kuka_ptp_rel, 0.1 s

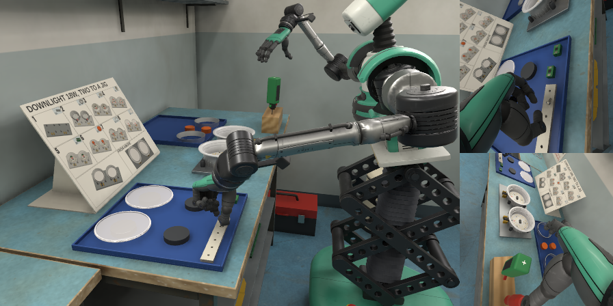R joints 69 68 -14 111 107 -99 -16, 436 -280 1066, 0 1 -100, 53 85 1, 96, tips 15 -37 106, 21 129 107, 4 131 108, -13 131 104, -31 124 84. L joints 80 94 -78 80 130 -62 -80, 462 540 817, 8 6 -99, -62 79 -1, 5, tips 17 -32 107, 18 -61 108, 6 -43 74, -10 -40 66, -21 -39 59. Torso joints 160. Base. Camera 279 1169 1229, 22 -91 -36, -97 -24 0

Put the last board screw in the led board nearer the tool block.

L: PTP_REL {A1 0.10, A2 -1.13, A3 0.30, A4 -1.97, A5 0.06, A6 -2.10, A7 0.89}
L: GRIP(4.8)
